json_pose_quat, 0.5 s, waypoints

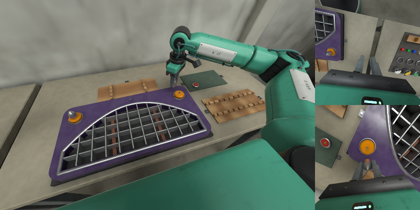R 551 -239 959, 0 0 -100, -66 75 0, 27. L 413 483 1107, 0 0 -100, -1 100 0, 22. Base. Head -17 50. Camera 128 -21 1344, 61 -19 -77, -29 -96 0
{"right": {"position": [0.551, -0.239, 0.959], "rotation": [0.000, -0.354, 0.935, 0.002], "gripper": 0.027}, "left": {"position": [0.413, 0.483, 1.107], "rotation": [0.002, -0.003, 1.000, 0.000], "gripper": 0.022}, "base": [0.000, 0.000, 0.000], "head": [-0.296, 0.874]}

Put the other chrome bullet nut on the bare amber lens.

{"right": {"position": [0.550, -0.239, 0.956], "rotation": [0.001, -0.357, 0.934, 0.004], "gripper": 0.017}}
